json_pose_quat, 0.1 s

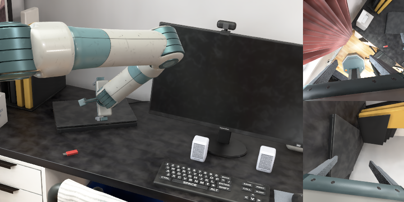R 619 -630 119, 85 -14 -50, 50 -8 86, 128. L 518 -73 460, 0 0 -100, 0 -100 0, 128. Camera -749 -136 851, 79 -43 -44, -44 -89 7
{"right": {"position": [0.619, -0.630, 0.119], "rotation": [0.380, 0.662, 0.560, 0.322], "gripper": 0.128}, "left": {"position": [0.518, -0.073, 0.460], "rotation": [0.001, -1.000, 0.000, 0.001], "gripper": 0.128}}

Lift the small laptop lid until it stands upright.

{"right": {"position": [0.606, -0.627, 0.116]}, "left": {"position": [0.517, -0.073, 0.460], "rotation": [0.000, -1.000, 0.000, 0.001]}}
